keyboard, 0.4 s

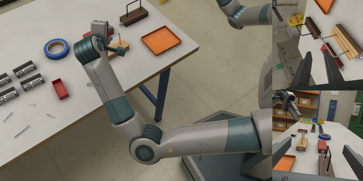R 106 672 986, -82 7 -57, -57 1 82, 128. L -111 658 676, 11 55 83, -8 84 -54, 28. Camera 838, -1 85 53, 100 1 0

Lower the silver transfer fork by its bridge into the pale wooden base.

-
